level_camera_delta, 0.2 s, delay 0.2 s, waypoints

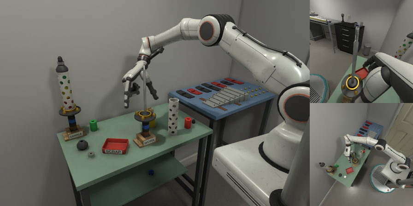R -63 395 879, 25 91 -34, -83 2 -56, 97, tips 22 -15 175, 21 147 177, 9 62 105, -14 57 94, -30 55 84. Base. Camera 1330, 0 42 91, 100 0 0

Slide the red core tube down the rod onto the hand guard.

R550510550501514500469t500521502i500476501m500500500r499501499l500500500 B500500500
